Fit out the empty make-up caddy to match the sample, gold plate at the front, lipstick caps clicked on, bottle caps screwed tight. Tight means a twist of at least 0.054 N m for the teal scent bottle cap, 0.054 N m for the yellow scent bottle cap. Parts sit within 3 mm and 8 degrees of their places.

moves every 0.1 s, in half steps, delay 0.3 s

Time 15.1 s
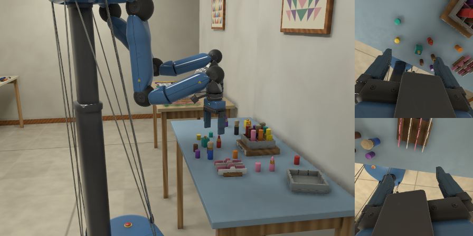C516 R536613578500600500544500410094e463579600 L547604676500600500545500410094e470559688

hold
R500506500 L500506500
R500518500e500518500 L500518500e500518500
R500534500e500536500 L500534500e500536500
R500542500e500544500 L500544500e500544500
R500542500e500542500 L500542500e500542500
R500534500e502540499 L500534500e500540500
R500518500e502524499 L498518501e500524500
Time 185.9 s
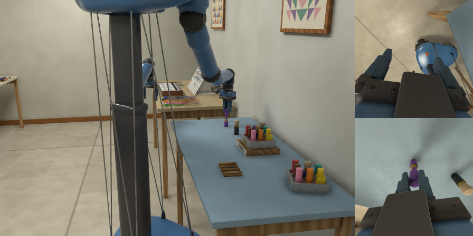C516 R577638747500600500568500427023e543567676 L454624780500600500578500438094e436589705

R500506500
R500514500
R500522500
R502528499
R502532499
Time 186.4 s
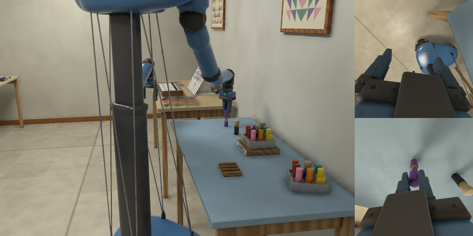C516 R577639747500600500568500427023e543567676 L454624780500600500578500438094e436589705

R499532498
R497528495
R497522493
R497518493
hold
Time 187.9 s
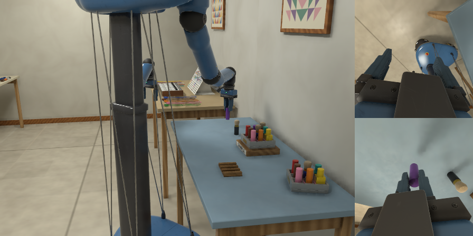C516 R579633744500600500568500427023e542569673 L454624780500600500578500438094e436589706

R584494404
R581498401500500500500
R574500395
R571498394
R568498392
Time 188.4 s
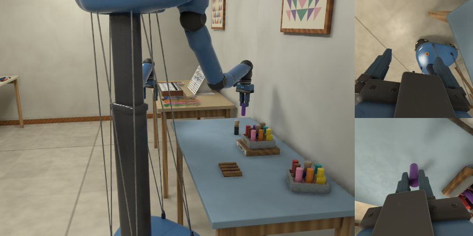C516 R598623723500600500568500427023e548575661 L454624780500600500578500438094e436589705

R563500392
R559502387
R554500387
R549498385
R544498381
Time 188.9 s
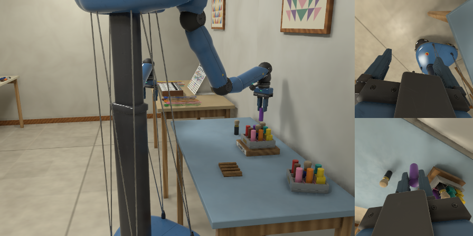C516 R619623691500600501568501427023e553578648 L454624780500600500578500438094e436589705

R539500379
R533500380
R528500378
R525500377
R518498376
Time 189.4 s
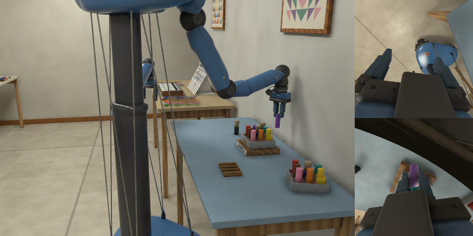C516 R631623658500600501568501427023e556580635 L454624780500600500578500438094e436589705

R512498374
R508500374
R504500376
R497498375
R493498375
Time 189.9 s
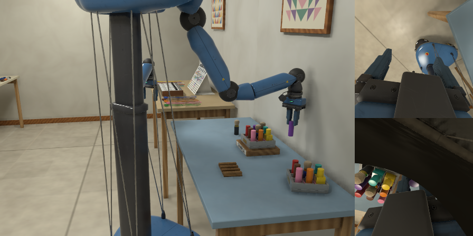C516 R636623624500600501568501427023e558580623 L454624780500600500578500438094e436589705

R488500375
R484500375
R480498376
R477502378
R477522389
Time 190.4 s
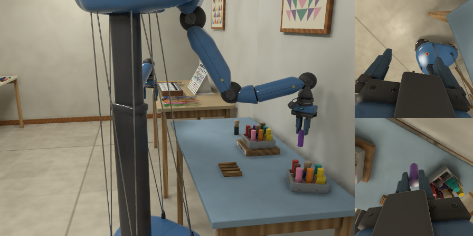C516 R635623589500600501568500427023e559579611 L454624780500600500578500438094e436589705

R476542405
R482550435
R491544467
R497524488
R500506500
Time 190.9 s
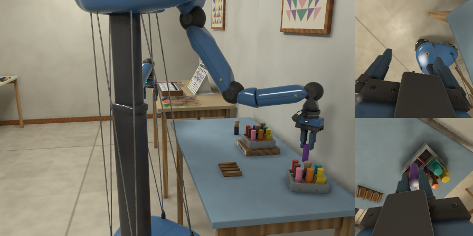C516 R629628562500600501568501427023e559577598 L454624780500600500578500438094e436589705

hold
hold
hold
R500500500
R500508500
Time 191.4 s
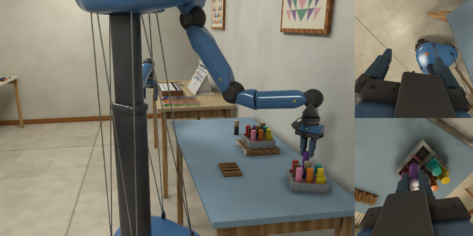C516 R628634557500600500568500427023e558576597 L454624780500600500578500438094e436589705

R500520500
R499532498
R499542498
R500540500500500500514
R500524500500500500506
R500510500
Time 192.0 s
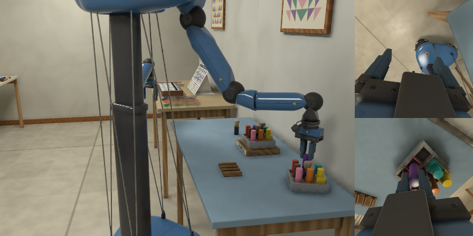C516 R628637557500600500568500427023e558576597 L454624780500600500578500438094e436589705

hold
hold
hold
hold
hold
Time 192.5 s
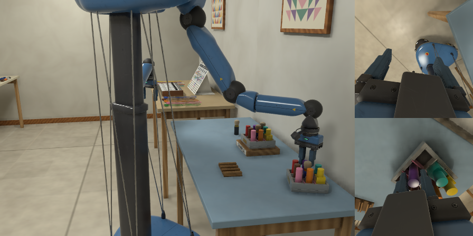C516 R628645557500600500568500427029e559576596 L454624780500600500578500438094e436589705

R498478501
R498454505
R493430523
R487416546500500500520
R479430577500502500500
R472456603
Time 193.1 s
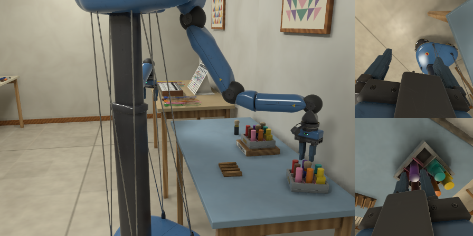C516 R628640557500600500568500427029e558577597 L454624780500600500578500438094e436589705

R466480614501504502500
R466494619
R466500619
R466502619502502499500
R466502619503504501500
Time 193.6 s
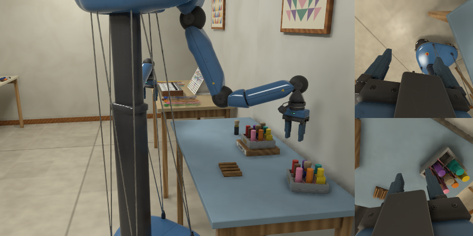C516 R621624583500600499567499425049e549584608 L454624780500600500578500438094e436589705

R466500619501504502500
R467500620
R467502620503504501500
R466502619
R466502619502502499500
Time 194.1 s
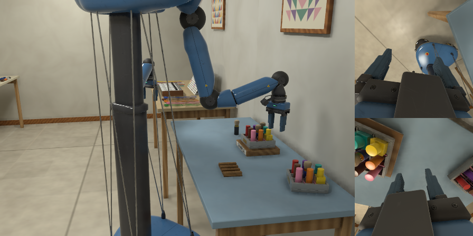C516 R612624615500600499565499424049e536588619 L454624780500600500578500438094e436589705

R466500619500502500500
R466500619501504502500
R469500619503504501500
R469502619
R467502620502502499500
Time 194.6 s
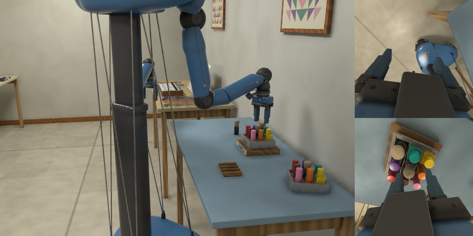C516 R602624647500600499563499422049e529589624 L454624780500600500578500438094e436589705

R467500620502504499500
R467500620503504501500
R466506619
R468526613501502502500
R471546605
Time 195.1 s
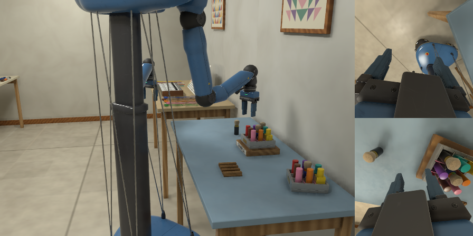C516 R594625679501600499560499420049e532588632 L454624780500600500578500438094e436589705

R478550579502502499500
R486542549502502499500
R493524523
hold
hold
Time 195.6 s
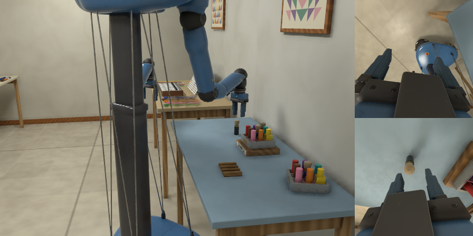C516 R587633704500600499559499419049e536585644 L454624780500600500578500438094e436589705

hold
R500512500
R500524500
R500532500
R500534500502500499472
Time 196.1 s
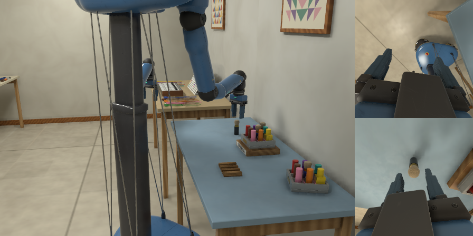C516 R586636707500600500559500419049e536585645 L454624780500600500578500438094e436589705

R500524500
R500512500
hold
hold
hold
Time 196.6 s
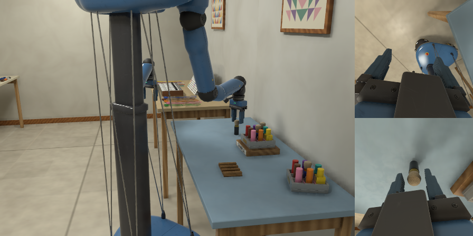C516 R586644707500600500559500419039e535585645 L454624780500600500578500438094e436589705

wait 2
R500480500
R504456500
R521430503
R546414504
R576416496
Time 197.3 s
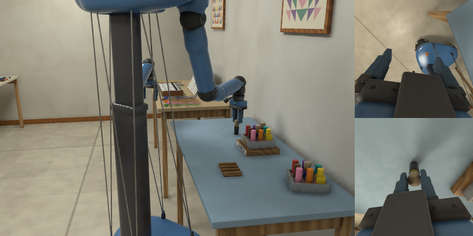C516 R586642707500600500559500419030e535585645 L454624780500600500578500438094e436589705

R599428485
R607456464
R603484441
R588498420
R575498406
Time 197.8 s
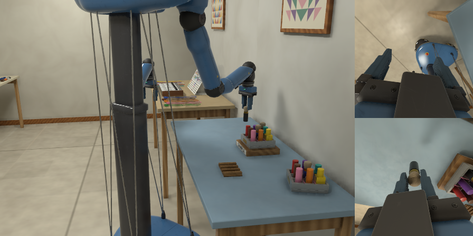C516 R601622706500600501559500419030e546580651 L454624780500600500578500438094e436589705

R559498398
R550498392
R541500387
R535500385498500501500
R530500383
